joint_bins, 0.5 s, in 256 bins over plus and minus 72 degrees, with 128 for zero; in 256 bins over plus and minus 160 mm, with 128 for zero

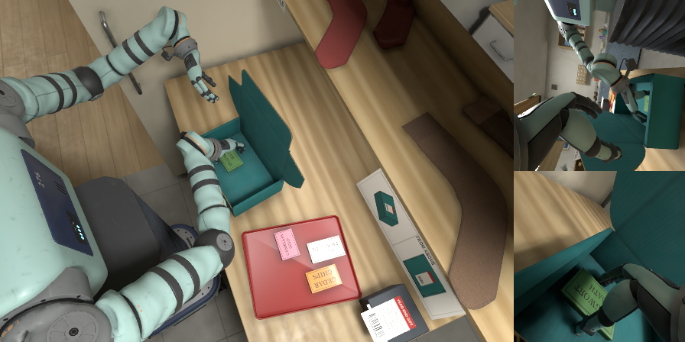R joints 55 2 -72 72 40 -93 111, 453 100 15, 1 0 -100, 100 0 1, 73, tips 12 -3 105, 18 81 106, 3 85 105. L joints 29 36 -1 88 133 -108 -66, 483 216 198, 41 -48 -78, 42 86 -30, 60, tips 12 -3 105, 18 -76 105, 3 -76 105. Torso joints 348. Base. Camera 281 -315 912, 23 33 -92, 85 -53 2

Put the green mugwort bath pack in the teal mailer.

128 129 131 133 131 122 128 204 128 126 127 128 129 128 128 127 128 128 128 128 128 128 128 128 192 128 128 128 128 128 128 128 128 128 128 128 128 128
